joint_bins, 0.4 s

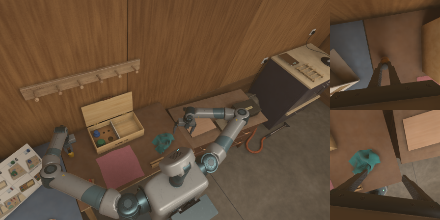R joints 111 74 -124 128 -94 76 -100, 440 -404 161, 0 0 -100, -45 -89 0, 128. L joints 84 42 -102 66 92 -73 24, 718 401 71, 0 0 -100, 0 -100 0, 21. Torso joints 754. Base. Camera -151 355 1537, 47 -42 -77, -51 -85 14

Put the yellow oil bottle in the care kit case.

130 129 129 129 130 130 128 255 143 131 120 135 136 123 130 22 124 128 128 128
